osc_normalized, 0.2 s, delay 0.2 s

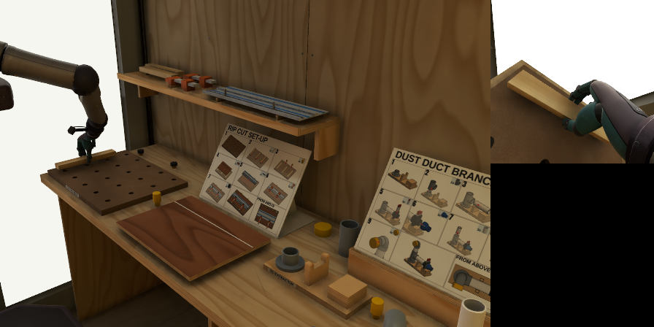R 471 196 55, -2 6 -100, 0 100 6, 33, tips 15 23 124, 23 70 125, 6 70 125, -10 43 56, -22 42 51. Base. Camera -320 -1731 811, 62 70 -37, 75 -66 -1

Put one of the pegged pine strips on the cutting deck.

[0.002, -0.005, -0.028, 0.000, 0.000, 0.000, 0.63, 0.000, 0.000, 0.000, 0.000, 0.000, 0.000, 0.000, 0.000, 0.000, 0.000, 0.000, 0.000, 0.000, 0.000, 0.000, 0.000, 0.000, 0.000]
